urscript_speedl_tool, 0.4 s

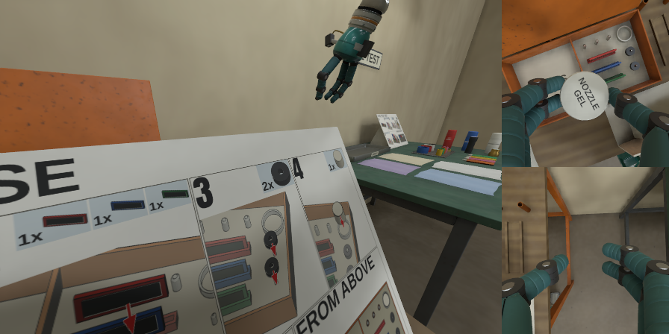R 211 -45 518, -25 91 34, 82 2 57, 37, tips 0 -28 145, 12 27 147, -12 26 147. L -363 -85 129, -6 93 36, 98 -1 18, 44, tips 0 31 145, 12 -30 146, -12 -31 147. Base. Head -34 18. Camera 285, 0 31 95, 100 0 0

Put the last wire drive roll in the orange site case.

speedl(in_tool([0.000, 0.000, 0.000, 0.00, 0.00, 0.00]), a=5) # right
rq_move(181) # right
set_thumb([0.000, 0.000, 0.000]) # right
set_index([0.000, 0.000, 0.000]) # right
set_middle([0.000, 0.000, 0.000]) # right
speedl(in_tool([0.000, 0.000, 0.000, 0.00, 0.00, 0.00]), a=5) # left
rq_move(195) # left
set_thumb([0.000, 0.000, 0.000]) # left
set_index([0.000, 0.000, 0.000]) # left
set_middle([0.000, 0.000, 0.000]) # left
set_base([0.003, 0.002, -0.011])
set_head([0.00, 0.00])
